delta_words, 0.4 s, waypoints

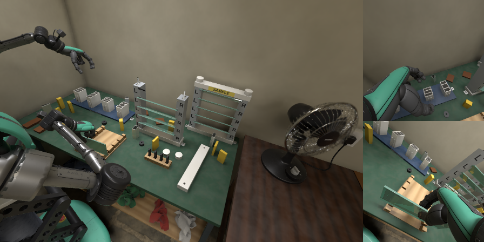R -397 621 589, 0 100 0, 40 0 92, 0, tips 15 40 125, 24 54 126, 6 55 125, -10 40 61, -20 39 55. L -478 403 904, 42 90 -15, -34 0 -94, 65, tips 15 -6 124, 24 -86 125, 6 -87 125, -10 -41 66, -22 -39 59. Base. Camera 721, 6 62 78, 99 -10 0

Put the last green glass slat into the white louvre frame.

R right 24 up 81 away 15 tipaway 5 cw 1 tipright 3t502518493i498492497m499492496r500501496l500501497 L up 1 tipaway 0 open 1t500500500i500499500m500499500r500500500l501500500 B500500500
